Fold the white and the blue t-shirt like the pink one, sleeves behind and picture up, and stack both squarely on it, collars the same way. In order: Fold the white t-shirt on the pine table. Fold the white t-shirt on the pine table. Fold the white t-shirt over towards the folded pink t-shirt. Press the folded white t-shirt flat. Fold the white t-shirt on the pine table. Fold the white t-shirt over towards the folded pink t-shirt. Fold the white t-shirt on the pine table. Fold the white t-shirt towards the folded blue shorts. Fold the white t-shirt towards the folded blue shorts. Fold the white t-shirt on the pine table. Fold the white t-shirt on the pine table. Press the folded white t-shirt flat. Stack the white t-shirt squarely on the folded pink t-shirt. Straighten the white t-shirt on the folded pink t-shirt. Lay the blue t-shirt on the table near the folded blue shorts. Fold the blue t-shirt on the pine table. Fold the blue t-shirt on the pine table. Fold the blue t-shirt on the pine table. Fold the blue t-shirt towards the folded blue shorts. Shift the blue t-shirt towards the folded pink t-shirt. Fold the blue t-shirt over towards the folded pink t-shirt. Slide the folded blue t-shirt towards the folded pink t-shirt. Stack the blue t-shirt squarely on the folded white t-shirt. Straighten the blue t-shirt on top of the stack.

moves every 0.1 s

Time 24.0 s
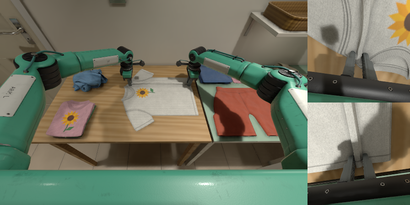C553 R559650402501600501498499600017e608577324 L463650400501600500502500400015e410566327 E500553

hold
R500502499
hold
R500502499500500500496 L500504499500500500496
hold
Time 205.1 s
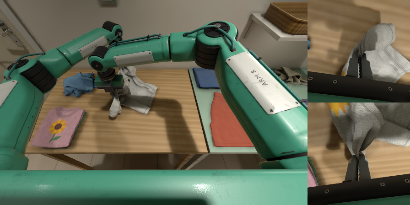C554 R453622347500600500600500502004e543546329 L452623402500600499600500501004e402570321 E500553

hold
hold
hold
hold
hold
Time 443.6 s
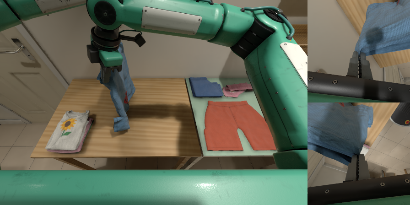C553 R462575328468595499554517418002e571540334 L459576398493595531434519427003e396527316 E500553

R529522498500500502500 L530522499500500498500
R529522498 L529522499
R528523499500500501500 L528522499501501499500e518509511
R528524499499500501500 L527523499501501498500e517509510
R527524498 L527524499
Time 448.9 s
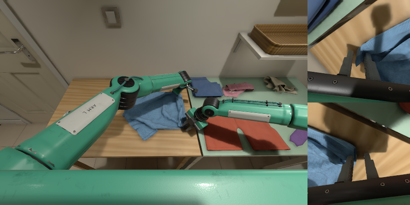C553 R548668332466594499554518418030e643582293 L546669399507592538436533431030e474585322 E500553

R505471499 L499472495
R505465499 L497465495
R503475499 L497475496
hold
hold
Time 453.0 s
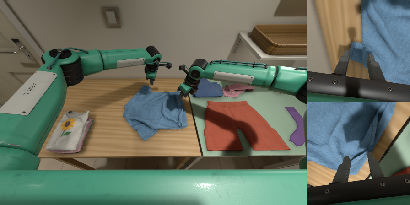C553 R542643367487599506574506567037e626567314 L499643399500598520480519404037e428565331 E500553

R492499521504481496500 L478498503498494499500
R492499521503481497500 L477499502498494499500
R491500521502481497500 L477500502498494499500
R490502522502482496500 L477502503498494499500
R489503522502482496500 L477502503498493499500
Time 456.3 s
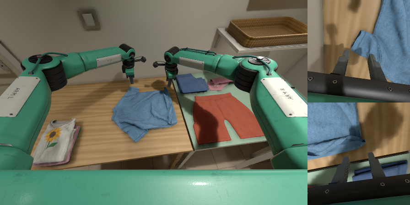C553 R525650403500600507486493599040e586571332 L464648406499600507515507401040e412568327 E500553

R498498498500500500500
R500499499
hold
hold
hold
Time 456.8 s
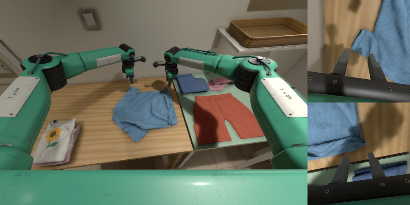C553 R525650403500600507486493599040e587571332 L465648406500600507515507401040e413568327 E500553

hold
R498503500499500500500 L499504500499503500500
R497508502499500500504 L498511502498507500500
R496515504498500500500 L496519504497510501500
R495520505497500500500 L495523505497511501500
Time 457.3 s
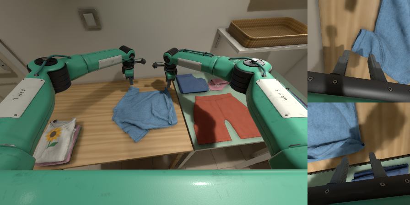C553 R524653404500600505486495599044e583573332 L464653407500600504506504400040e416572328 E500553

R494523505496500500500 L496525504496511500500
R495524504496500500500 L496525504497509500500
R496525503496500499500 L497526503497507500500
R497525501496500499500 L498525501497506500500
R498521500 L499519500498504500500
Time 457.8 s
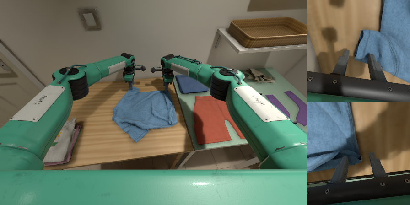C553 R521667407500600496486504599044e567583331 L462668410501600497490498401040e429582328 E500553

R500515499499500500500 L499513499499502500500
R501507498 L500505498
L500501497
hold
hold
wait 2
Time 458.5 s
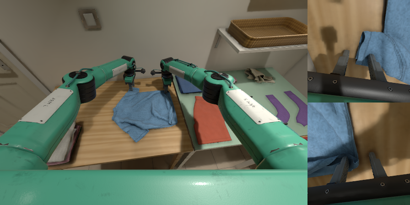C553 R521671407500600495486505599044e562586330 L462672410501600496488497401040e434585328 E500553

R500498497 L500498497
L500497496
R501498497
hold
hold
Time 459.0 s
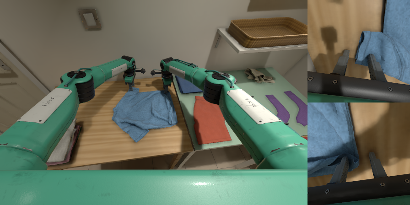C553 R521671407500600495486505599044e563586330 L462671410501600497488497401040e433584328 E500553

R500498498
R500499498 L500500498
R500500498 L500501497
R501501497 L500502497
R501502497 L500501498
R501502498 L500501498
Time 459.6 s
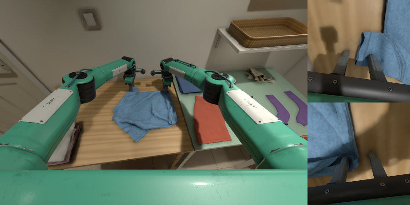C553 R521672407500600495486505599044e562587330 L462672410501600496489496401040e434585328 E500553

R500502498 L500502497
hold
hold
R501502498
R501503497500500500500
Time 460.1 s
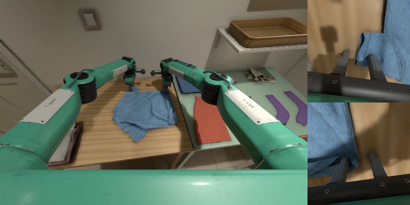C553 R521672407501600495485505599044e561587330 L462673410501600496488496401040e435586328 E500553

L500502498
hold
R501502498500500500500
hold
hold
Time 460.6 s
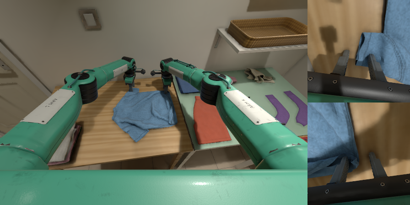C553 R521672407501600495485505599044e560587330 L462673410501600496489496401040e435586328 E500553

hold
R500502498500500500495 L500502497501500500495
hold
hold
hold
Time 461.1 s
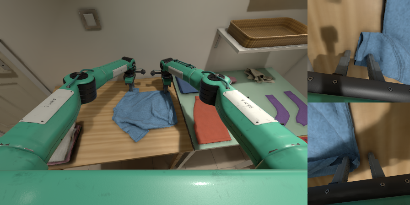C553 R521672407501600494486506599039e559587330 L462673410501600497489497401035e434586328 E500553

R501502498501500500494 L500501498500500500496
hold
L500502499
hold
R500503498501500500495 L500502498501500500495
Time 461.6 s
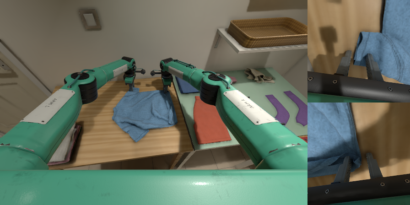C553 R521672407501600495486506599033e560587330 L462673410501600496489496401031e435586328 E500553

R500502498
hold
R501503498500500501500
R501502498500500501494 L500502498500500500495
hold
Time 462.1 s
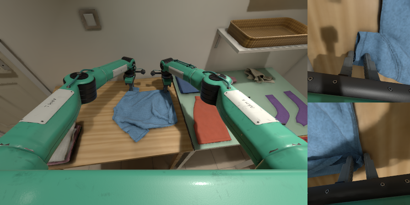C553 R521672407501600494485506599023e560587330 L462673410501600496488496401021e435586328 E500553

hold
hold
R500503498501500500495 L500502499501500500495
hold
R500502499500500500497
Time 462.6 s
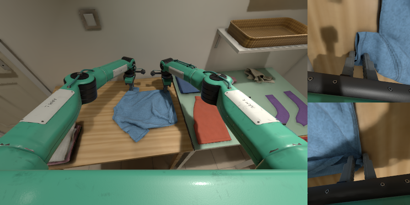C553 R521672407501600495485505599018e561587331 L462673410501600496488496401017e435586328 E500553

hold
R500503498500500500497 L500502498500500500495
R501502498
R501502498501500500497
hold
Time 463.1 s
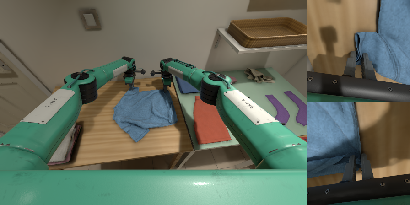C553 R521672407501600495485505599011e560587330 L462673410501600496488496401012e435586328 E500553

R501503498500500500497 L501501498501500500496
hold
R500502498 L500502498500500500497
hold
hold
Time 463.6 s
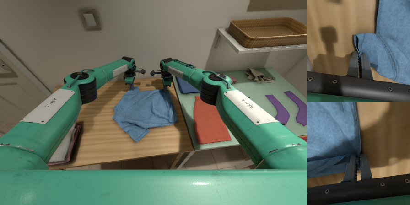C553 R521672407501600494485506599008e560587330 L462673410501600496488496401004e435586328 E500553

L500502498
hold
hold
hold
hold
hold
L500501498
hold
L500502498
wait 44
R501500498501500501500 L501497496501499500500
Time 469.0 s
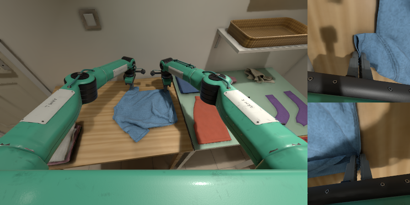C553 R521672407501600494485506599008e560587330 L462673410501600496488496401004e435586328 E500553

R501497496502500501500 L501490493
R502493494503500501495 L501482489502498501500
R502489492504500501500 L501476485503497501500
R502486490504500501500 L502474481503496500500
R501487489504500501500 L502476479503495500500
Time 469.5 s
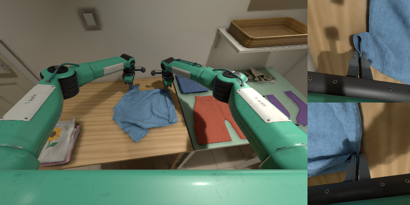C553 R522668404500600500485500599004e573584331 L462664404500600500493500400003e418578327 E500553

R501489488504500501500 L503479478503494500500
R502490488504500501500 L503482477504494500500
R502490488504500501500 L504485475504494500500
R502491487504500501500 L503486474504494500500
R502493487504500500500 L503489473504493500500
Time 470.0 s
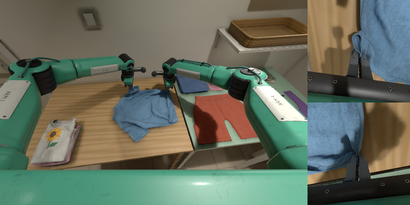C553 R523663399498600508485492599004e586580330 L464655392499600508504508400003e403570324 E500553

R502495487504500500500e513495498 L504491472505493500500
R501498486505500501500e515494497 L504497471505493499500
R502500486506500501500 L503502472506493499500
R502502486506500501500 L503506473506493500500
R502503487506500501500 L504509474506494500500
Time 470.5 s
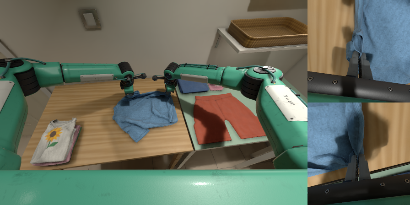C553 R524663392497598518485482597004e596577328 L466654378497598518517518403003e394567320 E500553

R502504488506500501500 L504513474506494499500
R501505488506500501500 L503515475506494499500
R501506489506500501500 L503516476506495500500
R501507489506500501500 L503516478506495500500
R502508489506500501500 L502519479505496499500
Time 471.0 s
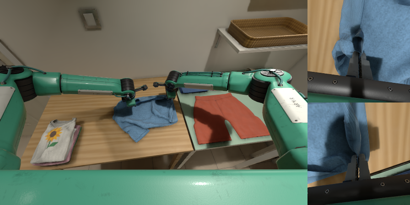C553 R524666387495596528486471595004e602579326 L468662366495596529527529408003e391572317 E500553

R502508490505500501500 L502520480505497499500e501512498
R501508493504500501500 L502517484504498500500e503511499
R500506495 L502512490503498500500
R501504497501501500500 L500507494
hold
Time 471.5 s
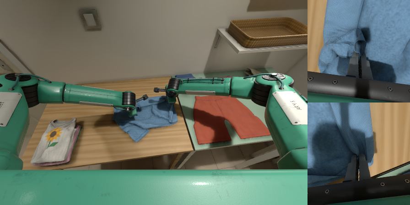C553 R525670384494594534487465593004e604581324 L469670359495594534531534411003e391578316 E500553

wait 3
L500499500
L500500501
L500500501
hold
hold
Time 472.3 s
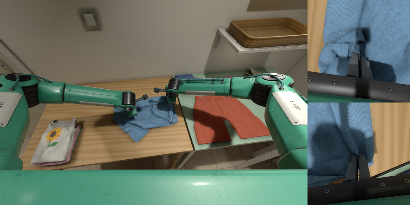C553 R525670384494594534487465593004e604581324 L469670360495594534531534411003e391578316 E500553

R500498497 L501499497
R501497496500500500510 L501499494500500500511
R501497496 L501499494
R501498497500500500508 L500499496500500500513
R500497497 L500498497
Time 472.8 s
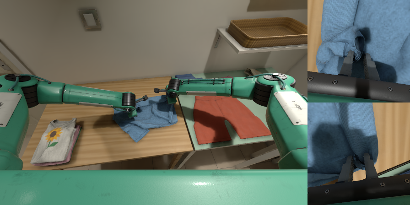C553 R525669383494594534487465593022e605581324 L469670358495594534531534411022e391578316 E500553

R500496497 L500496496
R500491495 L501491495
R501486494500500500504 L501485494500500500504
R501477492 L501478493
R501473491e506484501 L501474492
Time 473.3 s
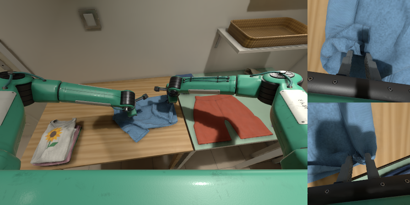C553 R525662380494594534487465593026e608578324 L469663355495594534531534411026e389575315 E500553

R501481494 L501482494
R500493497
R500499499 L500499499
hold
hold
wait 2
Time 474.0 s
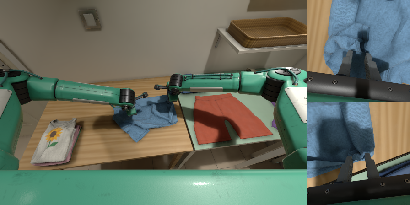C553 R525659379494594534487465593026e609575324 L469660354495594534531534411026e388573316 E500553

R500500500 L500500498
hold
hold
hold
R501495492499500499503 L502495492499497499500
R502492485497500499509 L505491484497495498506
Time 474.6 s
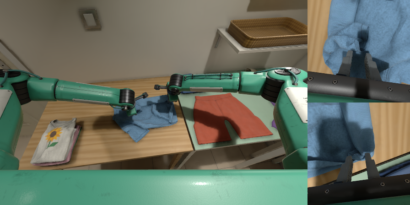C553 R526658378495594534487466593029e609574324 L470659353495594533532533411026e388573315 E500553

R504489476495500499500 L508487474495491496500e500496501
R506488468493499499505 L509486467493489495503e500498500
R507490463492499499500 L511489463491487496500
R507493461492500499500 L511493462491486496500
R507499460492500498500 L512498462491486496500
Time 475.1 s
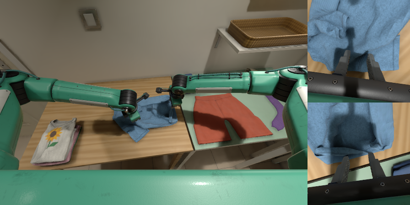C553 R529654362496597522485477596040e615571321 L475654337497598520552519417035e388574315 E500553

R508503461492500499504 L511503462491486496504
R508508461492500499500e509502494 L511508463492487497500
R508511464493500499500e507503495 L510512466493488498500
R506511471495500499500 L508512472494491499500
R504510479496500499500 L505510481496493499500
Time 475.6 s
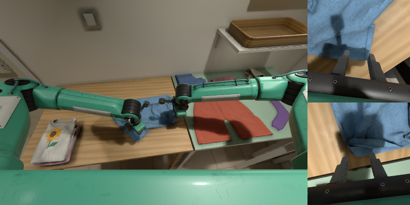C553 R533658344499599510485489598044e620573318 L480658319499600506570505429039e390583315 E500553

R502505489 L503505490e503502501
L501502496499499500500e502498502
R500499499 Le501499501
hold
hold
hold
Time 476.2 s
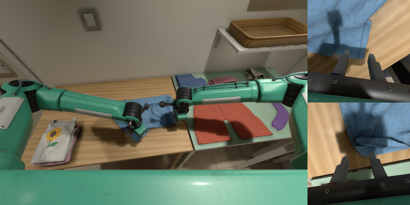C553 R534660341499600508485492599044e620574318 L481660317499600504572503431039e391583315 E500553

L499499500
hold
hold
hold
R498502499 L500503497500499500500
R497506499500499500500 L500507495500498500500
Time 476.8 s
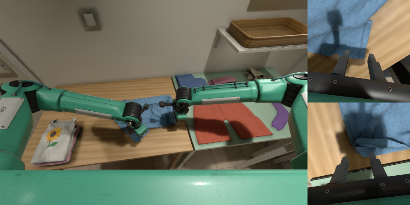C553 R533660341499600508485492598044e620574318 L481661316499600504573503432039e391584315 E500553

R495511498500498500500 L501512492500498501500
R495514498500497500503 L501515491500498501500
R496517498 L501518493
R497518499 L500518494
R498515499 L500515496
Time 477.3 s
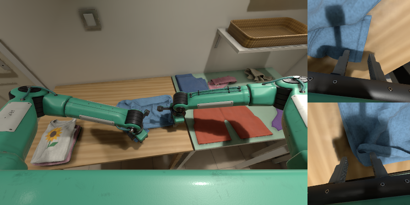C553 R531669341499600508482492598047e617579319 L482669313498600503575504433039e393589314 E500553

R499510499 L500510498
R500504499 L500505499
R500501499
hold
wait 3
R499500499 L500500499
